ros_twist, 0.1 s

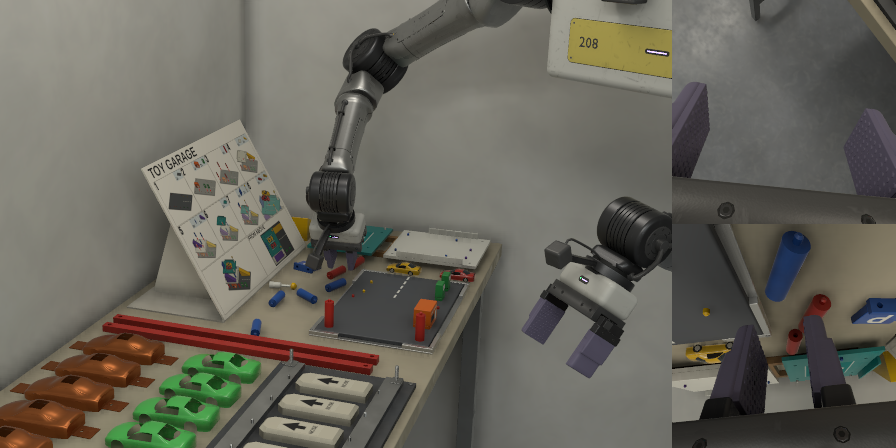R 247 -465 58, -38 -26 -89, 57 -82 0, 28. L 465 198 181, 54 -19 -82, -34 -94 0, 94. Base. Camera 1451 893 724, -62 -72 -31, -76 65 2

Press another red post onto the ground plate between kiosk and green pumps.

right_twist: {linear: {x: -0.049, y: -0.120, z: -0.017}, angular: {x: -0.21, y: 0.51, z: -0.93}}
right_gripper: {position: 0.028}
left_twist: {linear: {x: 0.000, y: 0.000, z: 0.000}, angular: {x: 0.00, y: 0.00, z: 0.00}}
left_gripper: {position: 0.094}
cmd_vel: {linear: {x: 0.000, y: 0.000}, angular: {z: 0.00}}
